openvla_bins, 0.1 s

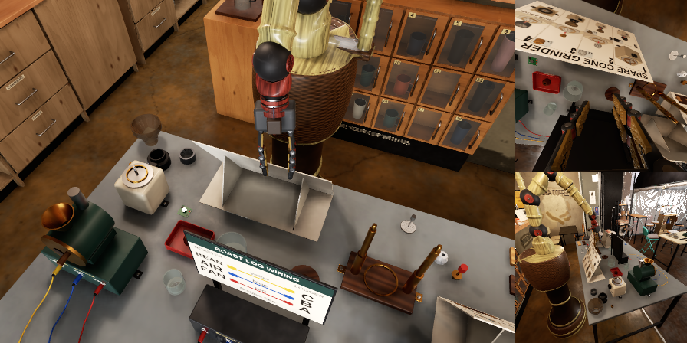R 51 -10 939, 7 79 61, 99 1 -12, 49. Camera 1062, -2 -62 -78

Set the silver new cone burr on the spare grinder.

149 127 127 127 125 122 96
